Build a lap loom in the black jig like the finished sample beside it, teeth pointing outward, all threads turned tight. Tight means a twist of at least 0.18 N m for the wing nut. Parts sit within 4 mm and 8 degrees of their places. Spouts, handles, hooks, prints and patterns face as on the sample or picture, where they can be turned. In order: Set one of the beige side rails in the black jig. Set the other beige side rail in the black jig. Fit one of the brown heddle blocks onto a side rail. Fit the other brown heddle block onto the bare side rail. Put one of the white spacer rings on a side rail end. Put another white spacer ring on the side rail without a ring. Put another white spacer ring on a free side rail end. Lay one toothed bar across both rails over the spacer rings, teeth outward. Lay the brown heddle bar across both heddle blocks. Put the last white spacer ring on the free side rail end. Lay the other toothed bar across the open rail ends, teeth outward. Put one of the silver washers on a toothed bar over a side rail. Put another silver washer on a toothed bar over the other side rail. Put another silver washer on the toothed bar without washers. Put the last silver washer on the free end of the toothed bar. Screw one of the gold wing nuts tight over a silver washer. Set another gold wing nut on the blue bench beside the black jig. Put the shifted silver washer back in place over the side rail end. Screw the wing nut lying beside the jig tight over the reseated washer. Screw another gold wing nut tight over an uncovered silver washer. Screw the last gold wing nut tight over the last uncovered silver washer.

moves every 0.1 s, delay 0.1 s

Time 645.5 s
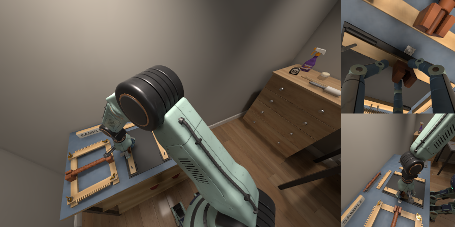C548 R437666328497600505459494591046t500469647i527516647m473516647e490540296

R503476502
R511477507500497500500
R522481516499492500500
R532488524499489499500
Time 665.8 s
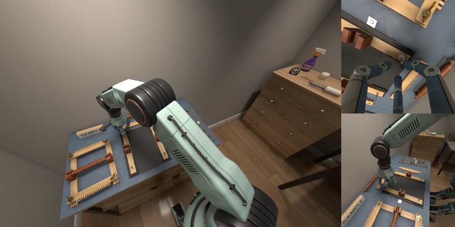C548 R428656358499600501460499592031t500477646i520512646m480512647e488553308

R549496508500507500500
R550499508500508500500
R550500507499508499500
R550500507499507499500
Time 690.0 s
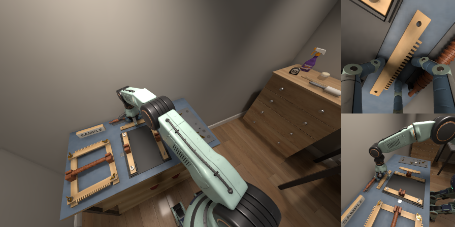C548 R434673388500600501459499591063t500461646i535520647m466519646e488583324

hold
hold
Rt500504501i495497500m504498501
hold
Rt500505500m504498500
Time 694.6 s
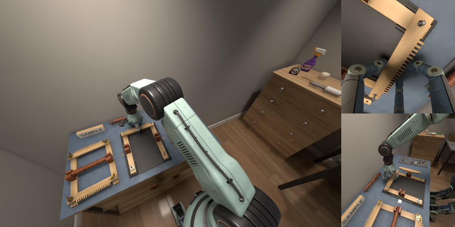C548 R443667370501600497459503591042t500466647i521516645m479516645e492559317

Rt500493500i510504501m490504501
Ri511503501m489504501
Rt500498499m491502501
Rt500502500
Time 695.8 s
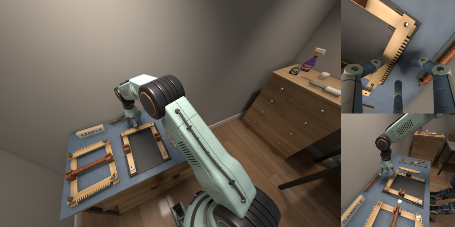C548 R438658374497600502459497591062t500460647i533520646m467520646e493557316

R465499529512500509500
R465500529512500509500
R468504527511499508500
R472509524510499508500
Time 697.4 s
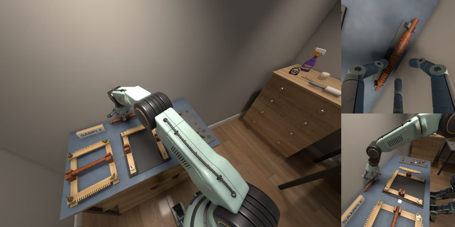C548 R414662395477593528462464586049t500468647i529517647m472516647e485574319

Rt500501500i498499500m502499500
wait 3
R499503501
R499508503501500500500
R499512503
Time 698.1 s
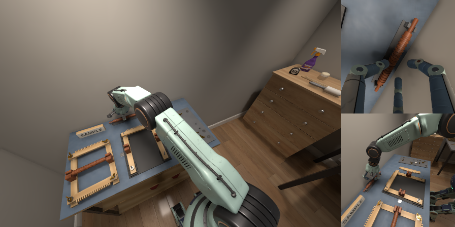C548 R414662395477593529462464586044t500470647i527515647m474515647e485575319

R499515502
R499514501500501500500
R500512501
R500508500
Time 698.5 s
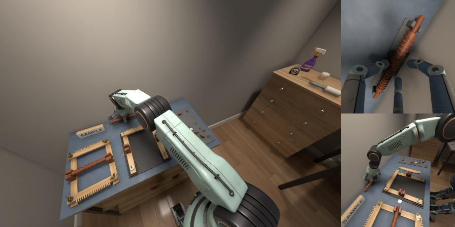C548 R413668396477593529463464585044t500470647i526515647m474515647e484579320

hold
hold
hold
Rt500506500i496497500m505497500
hold
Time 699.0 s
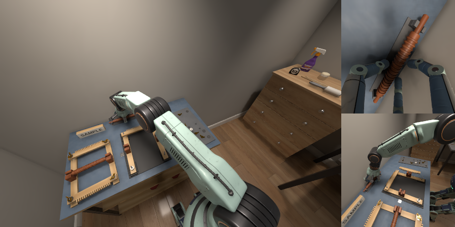C548 R413670396477593529463464586044t500470647i526515647m474515647e484580320

Rt500506500i496497500
Rt500506500i495498500m505497500
Rt500501500i495498500m501499500
Rt500500499i495498500
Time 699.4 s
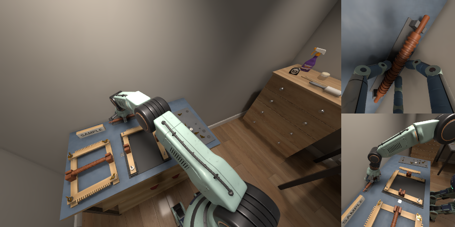C548 R413670396477593529463464586034t500476647i522512647m479513647e484580320

Rt500505498i497497499m504496498
Rt500511496i494495496m510493495
Rt500515495i490492494m514491493
Rt500513495i489493494m513491494
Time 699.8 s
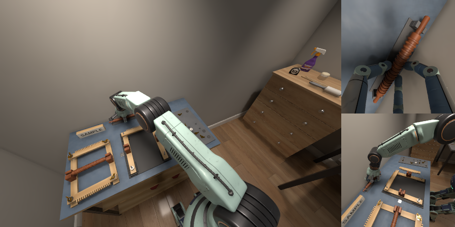C548 R413670396477593529463464586029t500476647i518511646m482512646e484580320

Rt500513495i491493495m509492495
Ri493493496m505492497
R500497500i495493497m505492496
R500492500
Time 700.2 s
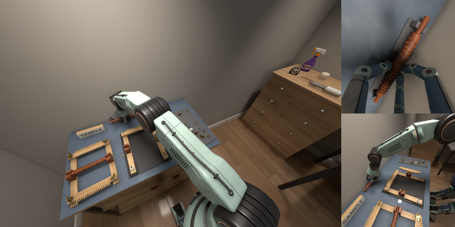C548 R413670396477593529463464586020t500477647i511511643m489511644e484580320

R500483500
R500474500
R502469497
R506470492499500499500i499495499
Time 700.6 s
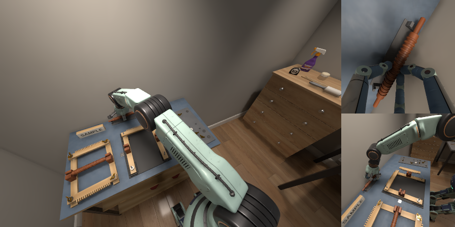C548 R413663396477593529463464586017t500477647i509509642m491511643e485576319

R514475483496500499500
R522480473494500499500
R528486466493499498500
R531493462492499498500
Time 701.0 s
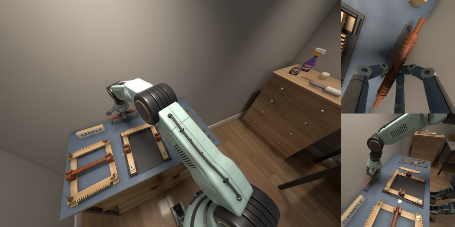C548 R419652389478594525463468587017t500477647i509509642m491511643e490561316

R531497461492500498500
R532499461491500498500
R532500460491500498500
R532500460491500498500
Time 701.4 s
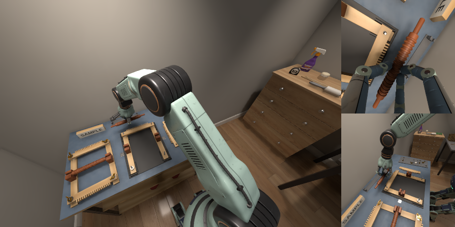C548 R432650372480597515461478590017t500477647i509509643m491511643e497546310

R531500461491500498500m502491498
R531500461492499497500
R530501463492499497500
R527503466492500498500
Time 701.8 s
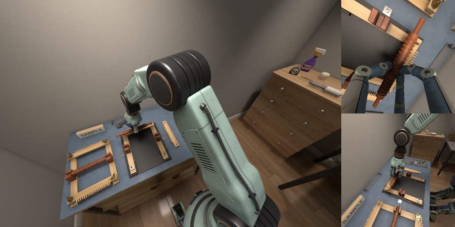C548 R446651355482598503461490591017t500477647i508509642m491511643e504535304

R521507474494500499500
R513510484496500499500
R506509493
hold
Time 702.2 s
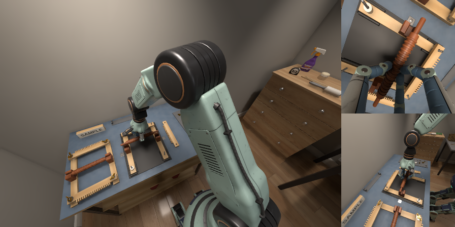C548 R455653343484599495460498592017t500477647i508509642m490511644e508531301

R500501499
hold
hold
R502502500497499505500
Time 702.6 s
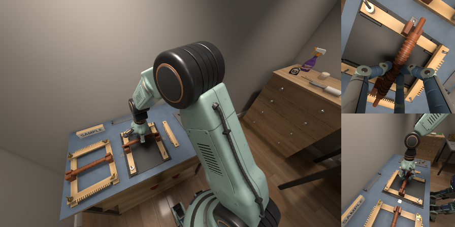C548 R455654343484599495461499592017t500477647i508509642m490511644e508531302

R503504500495499509500
R503505501496500507500i500495499m503491497
R501505501
R499505500
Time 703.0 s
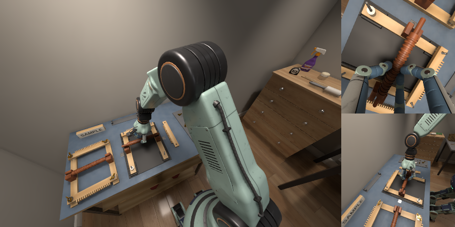C548 R456656342476596489460500592017t500477647i508509642m491511644e509532304

R500504500
R502503501
R504501501
R503501501
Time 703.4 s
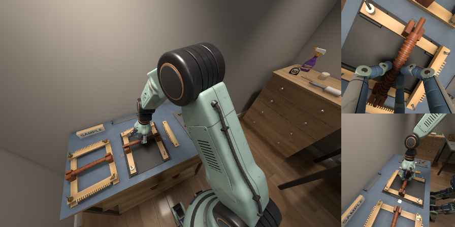C548 R456658343476596490460500592017t500477647i508509642m491511644e509533305

R501502500
R500504500501500499500i501495499m503490496
R499505500501500498500
R499506500501500497500
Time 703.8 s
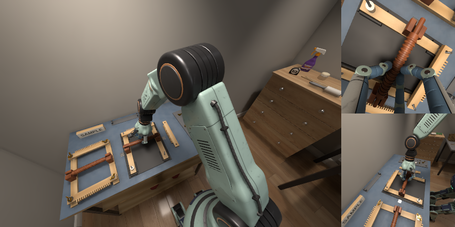C548 R457659343477597490460500592017t500477647i509509642m491511643e509533305

R499506499502500496500
R498506499502500497500
R499505500502500497500
R500504500
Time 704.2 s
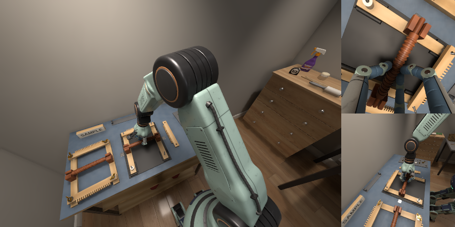C548 R457662343481598492460499592017t500477647i509509642m491511643e507535305

R500503500m501490497
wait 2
Rt500510496i501497500m501493498
Rt500503499i500499500m500497500
Rt500499500i501501500m499500500
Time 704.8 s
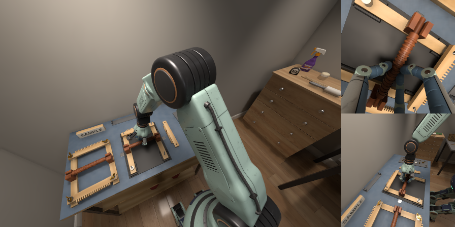C548 R457662343482598493460499592017t500477647i509509642m491511643e506535305

Rt500497500i503502500m497501500
Rt500495499i505502500m495502500
Rt500490499i516507503m484506502
Rt500492499i515506504m483505503
Rt500496500i512504504m487503503
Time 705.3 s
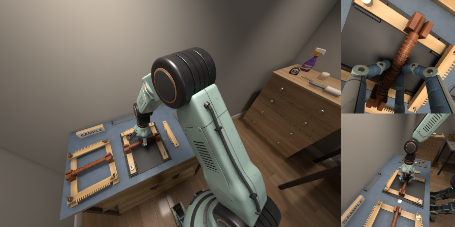C548 R457663343483598493460499592029t500471647i514512643m485513643e506535305

Ri507502502
Rt500501500
R500499500t500501500
R500492500
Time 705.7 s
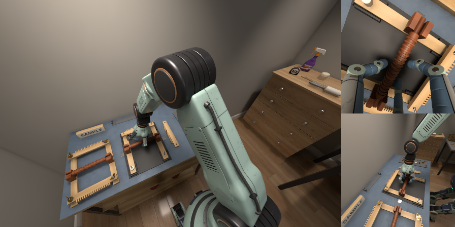C548 R457663343483598493460499592048t500467647i527516646m473516646e506535305

R500485500i501500500m499500500
R503479501
R508476503500502499500
R521480507500505498500
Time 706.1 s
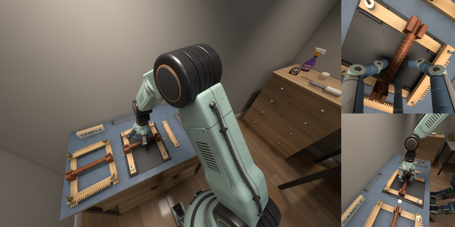C548 R457657343482598493460499592049t500467647i528516646m472516646e508532303

R535486512501508498500
R544493515501510497500
R548497517501511497500
R549499517501511496500
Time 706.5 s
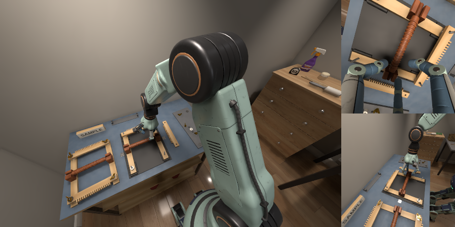C548 R470650348485599496470499595049t500467647i528516646m472516646e516527301

R549500517501511496500
R550500517500511496500
R550500517500511496500
R550500517501511496500
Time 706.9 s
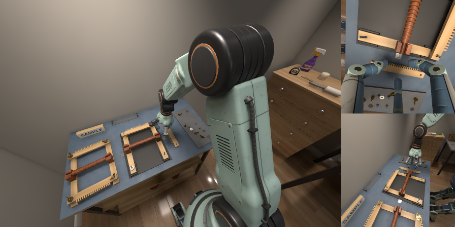C548 R492650355489599499486500599049t500467647i528516646m472516646e524525302

R550500517501511496500
R549501517500511496500
R548503517500511496500
R548507517500511496500
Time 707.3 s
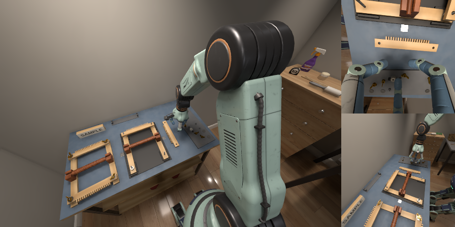C548 R514650363494600501503499600049t500467647i528516646m472516646e531525304

R544512516500510496500
R533520512500507496500
R521525508500505497500
R510524503
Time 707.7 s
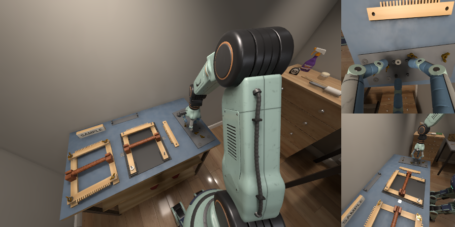C548 R532656369499600501517499599049t500467647i528516646m472516646e537528311

R503520501
R500511500
hold
R500500499
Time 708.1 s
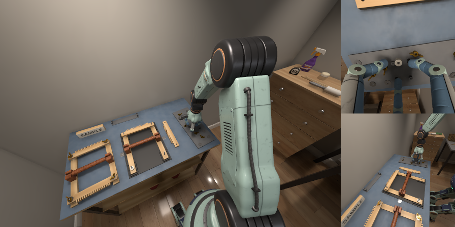C548 R535664370500600501519499598049t500467647i528516646m472516646e537533316

hold
Rt500506500i495497500m505497500
Rt500505500i497498500m503498500
Rt500504499i494497499m506497499
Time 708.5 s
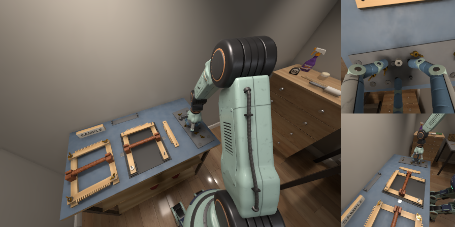C548 R535664370500600501519499598047t500468647i527516646m472516646e537533316

Rt500504500i497498500m503498500
Rt500504500i496498500m504498500
Ri497498501m503498501
Rt500504500i496498500m504498500
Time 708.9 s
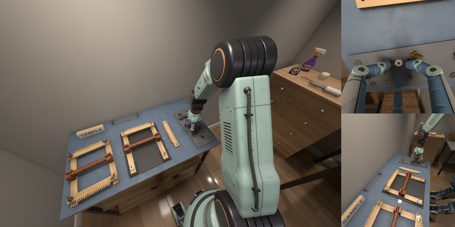C548 R535664370500600501519499598036t500475646i522513646m477513646e537533316

Rt500501500i499500500m501500500
Rt500505498i494496497m506497497
Rt500502500i498499500m502499500
Rt500503499i495497498m504497498
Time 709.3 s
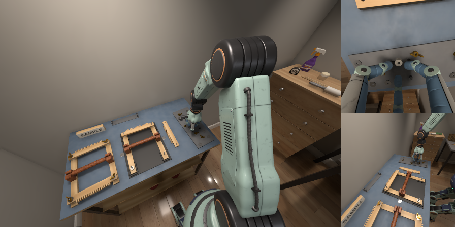C548 R535664370500600501519499598028t500478646i519511646m481511646e537533316

Rt500505498i492496497m508495497
Rt500498501i501501501m498501501
R500501500t500501500i499499500m502499500
Rt500497502i505503503m495503503
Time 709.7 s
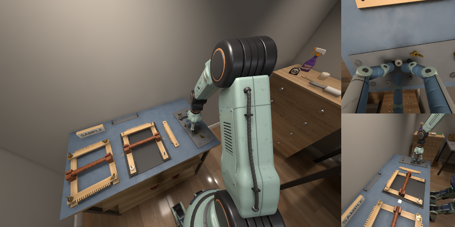C548 R535664370500600501519499598016t500482645i513508644m487508644e537533316

hold
R500501500
R500505500
R500510500
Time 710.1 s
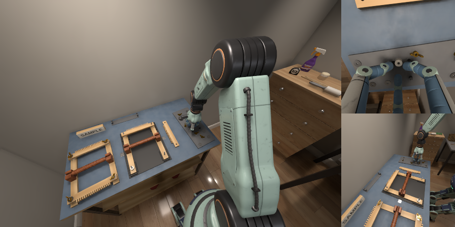C548 R535664370500600501519499598025t500479646i517510647m482510647e537533316

R499514500
R499515500
R500514500
R500510499
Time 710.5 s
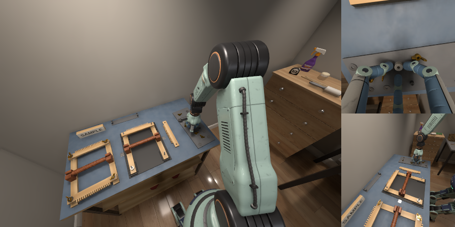C548 R535670370500600501519499598025t500479647i518511647m482510647e537536320

R500506499
R500502500
hold
hold
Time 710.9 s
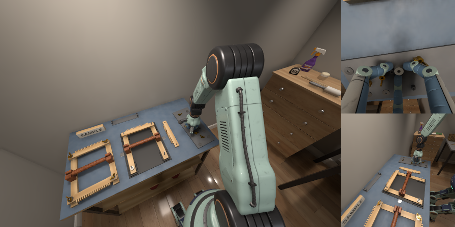C548 R535672370500600501519499598025t500479647i518510647m482510647e537538321

Rt500505500i495497500m505497500
hold
Rt500505500m505497500
Rt500505500i495497499m505497499
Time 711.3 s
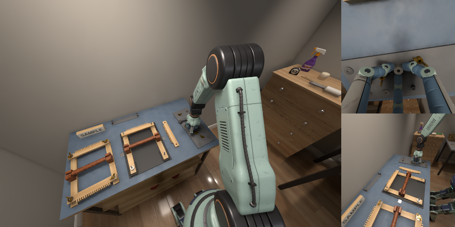C548 R535672370500600501519499598018t500483647i515509647m485508647e537538321

Rt500501499i497498498m503499498
Rt500504498i493496496m507496496
Rt500506497i490494495m509495495
hold
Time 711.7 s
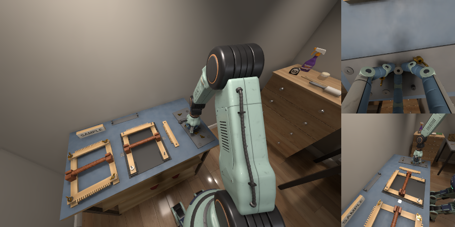C548 R535672370500600501519499598015t500484647i514508647m487507646e537538321

R500497500t500506497
R500492500
R500484500
R500475500
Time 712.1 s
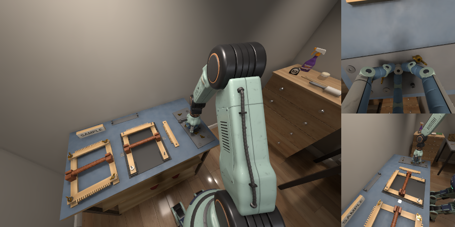C548 R535670370500600501519499598014t500485646i514508647m487507646e537537320

R498471498
R495471494
R487475487
R478479478
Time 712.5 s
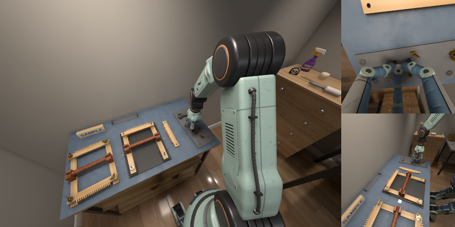C548 R533658368500600501519499598014t500485646i514508647m487507646e537530313

R471485471
R467491467
R466496466
R466499466
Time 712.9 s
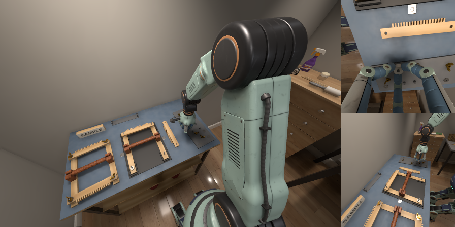C548 R521653355500600501519499598014t500485646i513508647m487507646e533523303

R466500465
R466499465
R467499466
R466500466
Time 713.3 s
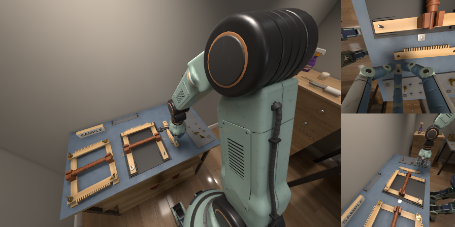C548 R506652340500600501519499598014t500485646i513508647m487507646e528520295

R468501467
R472503471
R478506478
R486510486
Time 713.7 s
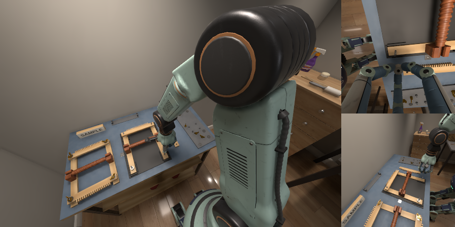C548 R493653327500600501519499598014t500485646i513508647m487507646e524518289

R494509494m508497496
hold
hold
R500500500
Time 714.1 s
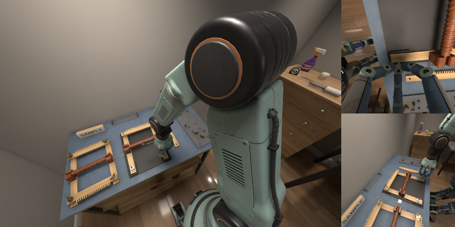C548 R490656324500600501519499598014t500485646i514508647m487507646e521519290

hold
R500503500
R500508500
R500511501
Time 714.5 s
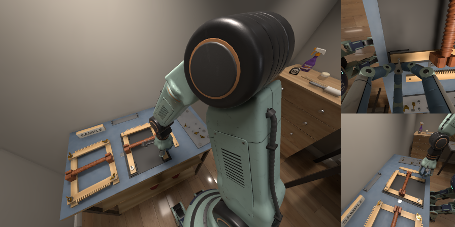C548 R490657324500600501519500598014t500485646i514508647m487507646e520520290

R499511501
R500510500
R500510500
R500511500
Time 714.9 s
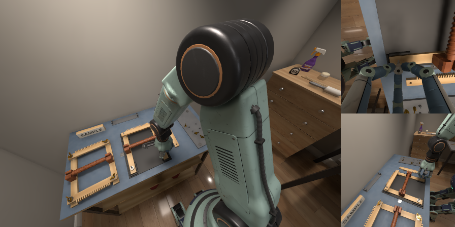C548 R490662325500600501519500598014t500485646i514508647m487507646e518522293

R500511500
R500510500
R500511500
R500511500
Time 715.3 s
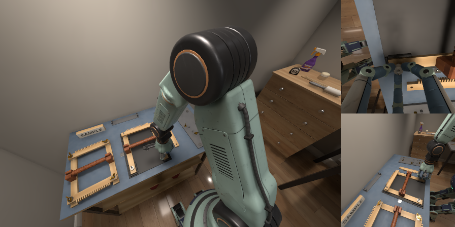C548 R490666325500600500519500598014t500485646i514508647m487507646e515525297

R500510500
R500507500
hold
hold
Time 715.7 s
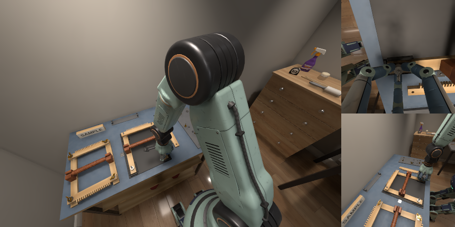C548 R490670325500600501519500598014t500485646i513508647m487507646e513527299

hold
Rt500504498i493496496m506498498
Rt500501499i498499499m502499499
Rt500499500i501501500m499501500
Rt500497500i503502500m497502500
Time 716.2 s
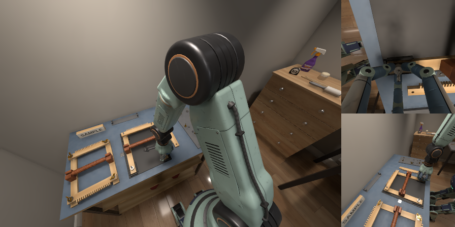C548 R490670325500600501519499598016t500484646i514508647m486508647e513527299

Rt500495500i504503500m496503500
Rt500483500i516509500m485509500
Rt500479500i519511500m481511500
Rt500483500i518510499
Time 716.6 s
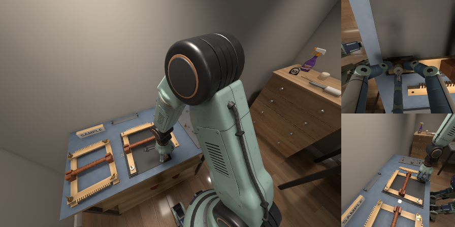C548 R490670325500600501519499598036t500473646i522513647m478513647e513527299

Ri513507499m491505500
Ri506503499m497502500
R500499500i501500500
R500494500i498499501
